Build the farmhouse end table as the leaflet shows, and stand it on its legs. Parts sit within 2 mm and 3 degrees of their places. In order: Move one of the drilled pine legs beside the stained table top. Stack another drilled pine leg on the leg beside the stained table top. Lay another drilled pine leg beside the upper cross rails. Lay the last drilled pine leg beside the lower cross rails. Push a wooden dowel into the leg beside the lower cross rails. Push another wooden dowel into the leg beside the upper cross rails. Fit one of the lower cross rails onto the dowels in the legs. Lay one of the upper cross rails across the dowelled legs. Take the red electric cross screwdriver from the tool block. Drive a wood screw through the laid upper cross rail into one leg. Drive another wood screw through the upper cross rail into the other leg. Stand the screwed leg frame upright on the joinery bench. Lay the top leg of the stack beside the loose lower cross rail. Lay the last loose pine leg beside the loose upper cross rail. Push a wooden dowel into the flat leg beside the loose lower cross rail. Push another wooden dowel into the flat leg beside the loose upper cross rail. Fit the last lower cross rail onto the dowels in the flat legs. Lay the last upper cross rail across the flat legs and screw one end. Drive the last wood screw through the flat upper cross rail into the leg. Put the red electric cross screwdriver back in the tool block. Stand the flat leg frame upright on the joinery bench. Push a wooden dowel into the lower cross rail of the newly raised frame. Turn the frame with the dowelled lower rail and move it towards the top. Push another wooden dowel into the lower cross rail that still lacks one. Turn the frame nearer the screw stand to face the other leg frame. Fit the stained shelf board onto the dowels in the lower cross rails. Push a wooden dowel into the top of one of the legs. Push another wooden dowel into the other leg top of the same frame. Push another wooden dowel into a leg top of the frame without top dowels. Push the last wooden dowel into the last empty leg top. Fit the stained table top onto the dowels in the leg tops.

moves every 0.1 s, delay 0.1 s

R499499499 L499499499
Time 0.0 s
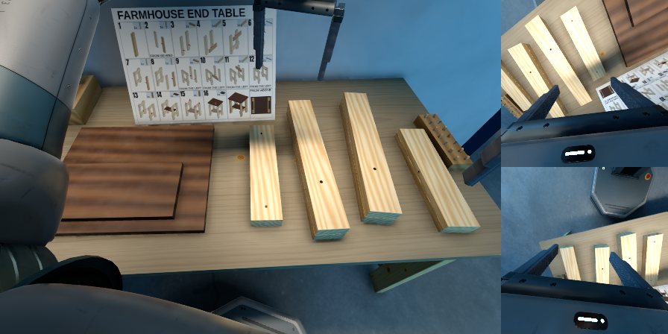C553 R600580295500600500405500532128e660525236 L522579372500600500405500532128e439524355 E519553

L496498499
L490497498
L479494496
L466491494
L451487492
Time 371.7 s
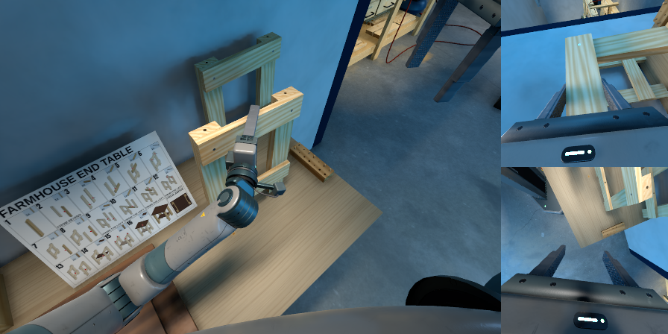C555 R582572347499600500488500599093e647533300 L503618370515504599500600496077e427650262 E491554

hold
hold
hold
hold
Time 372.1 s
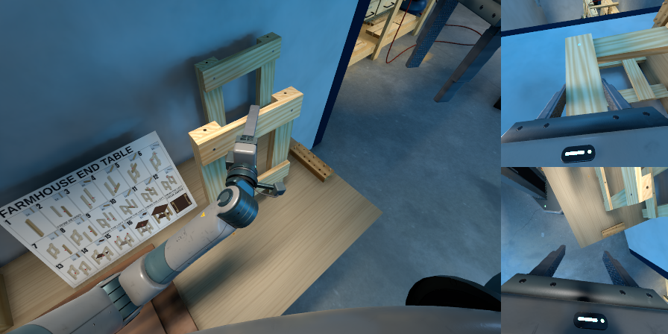C555 R582572347499600500488500599093e647533300 L503618370515504599500600496077e427650262 E491554

hold
hold
hold
hold
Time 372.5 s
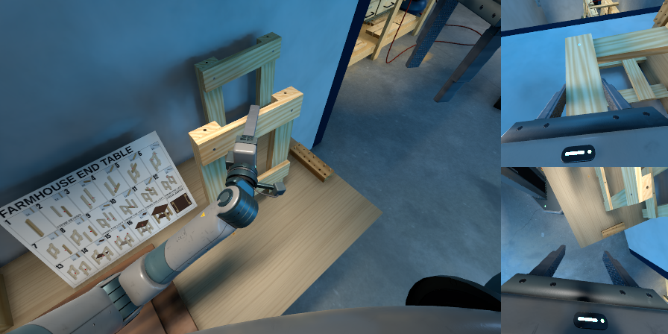C555 R582572347499600500488500599093e647533300 L503618370515504599500600496077e427650262 E491554

hold
hold
hold
hold
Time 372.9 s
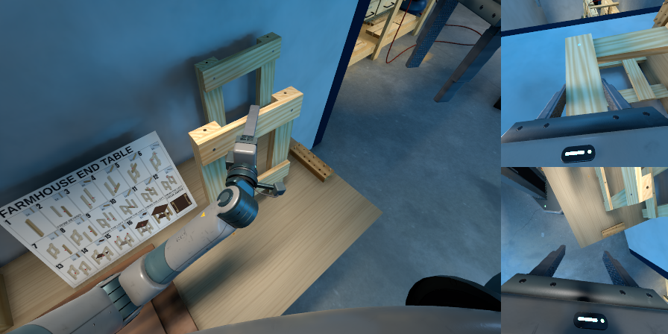C555 R582572347499600500488500599093e647533300 L503618370515504599500600496077e427650262 E491554

L499503497501500501500
L498507497
L499503498
L499502499506500499500
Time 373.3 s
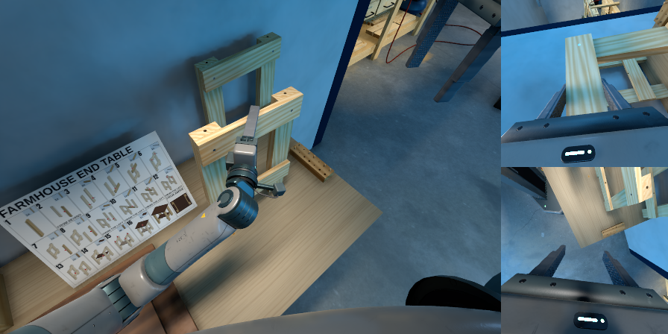C555 R582572347499600500488500599093e647533300 L503619370515502599500600498077e427651260 E491554

L499506497
L498504497
hold
hold
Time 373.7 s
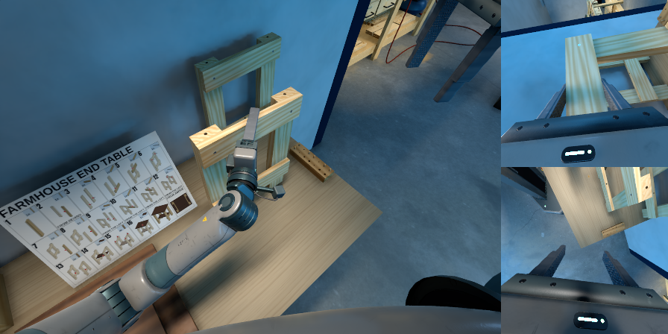C555 R582572347499600500488500599093e647533300 L503621370514500599500600500077e427651260 E491554

L499499499
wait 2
L499499498
L500499497
L501499496
L501499495
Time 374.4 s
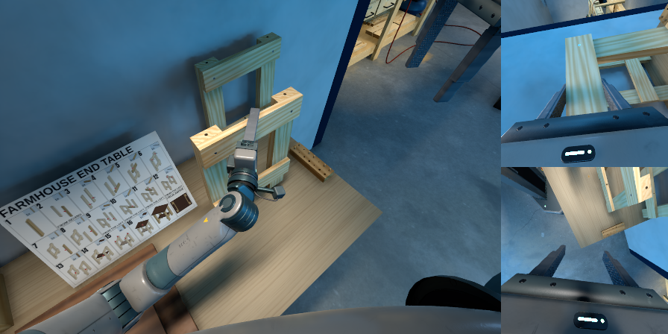C555 R582572347499600500488500599093e647533300 L503621370514500599500600500077e427651260 E491554

L501499495
L501499495
Le499499502
hold
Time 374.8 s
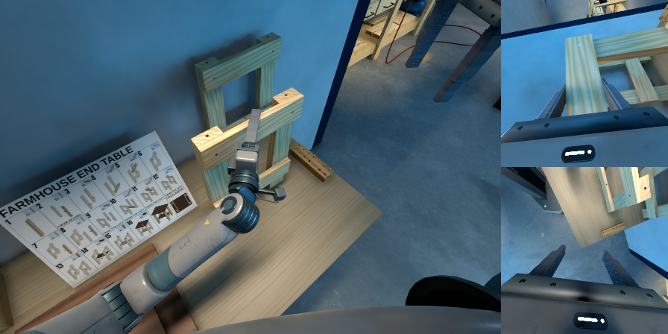C555 R582572347499600500488500599093e647533300 L504621370515499599499600501077e427652259 E491554

hold
hold
R499504500500499499460 L499501498500500500510
R499511502501499498460 L499501498500500500530
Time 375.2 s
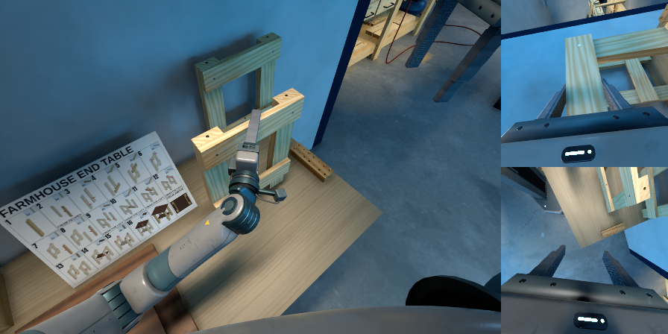C555 R582572347499600500488500599093e647534300 L504621369515499599499600501077e427651260 E491554

R500524507501497497460
R500538513502495496465 L499500498
R501553519503493494500 L498500493
R501565524503492492500 L497500486
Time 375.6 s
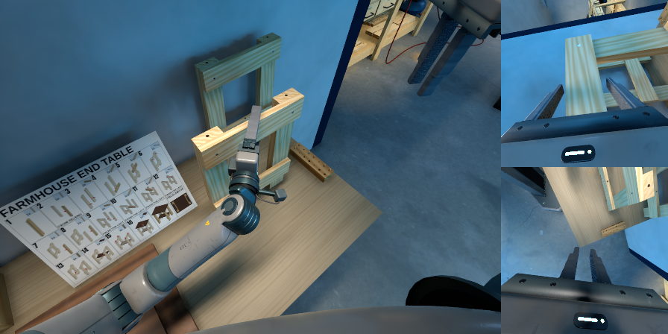C555 R582580350502600501485499599019e647537302 L504621369515499599499600501107e427652259 E491554

R501572526504491491500e493521515 L495500472e494506482
R500576527504491491500e491521517 L493499458e491508472
R500577527505490491500 L491499446e489509463
R501577527505490491500 L490498441500501500500e487508459
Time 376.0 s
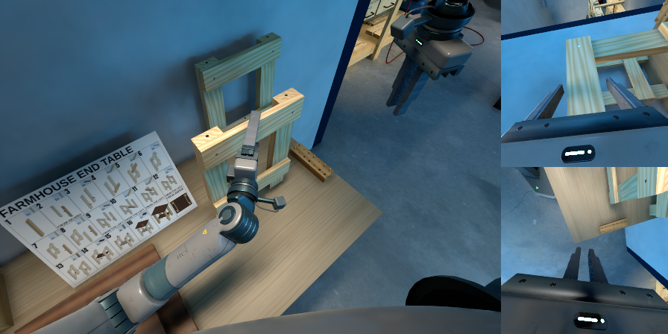C555 R583603359511599505476498597019e644543307 L503621361515499599499600501107e425654251 E491554

R501578528505490491500 L493492447498504501500e482504472
R501578529505490491500 L495485458495508503500
R501578529505490491500 L500474477491515505500
R501578529505491491500 L504467492488520507500e463474558
